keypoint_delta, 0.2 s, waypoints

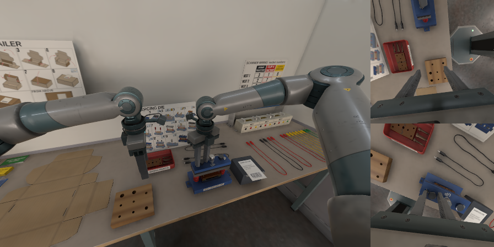R 74 428 398, 0 100 0, 84 0 54, 35. L -155 379 327, 0 100 0, 29 0 -96, 76. Base. Camera 1377, 0 50 86, 100 0 0

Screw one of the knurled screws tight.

R500500500529500478472500523 L500500500 B500500500
